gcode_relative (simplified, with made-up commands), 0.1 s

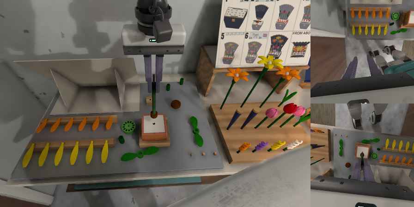R 433 -140 1042, 0 0 -100, 34 94 0, 10. L 335 300 1103, 0 0 -100, -17 -99 0, 38. Base. Head -22 49. Camera 142 -29 1332, 61 -24 -76, -37 -93 0

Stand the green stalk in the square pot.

T1 G91 G1 X-1.1 Y0.1 Z-3.9 A0.2 B0.1 C6.8 S0.4
